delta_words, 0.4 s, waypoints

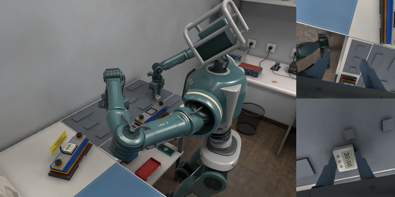R 70 831 1343, 0 100 0, 64 0 76, 40. L -125 599 766, 0 100 0, -79 0 61, 63. Base. Camera 849, 1 54 84, 100 -2 0

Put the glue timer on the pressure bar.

R left 1 up 31 near 2 close 4 L right 0 B500500500
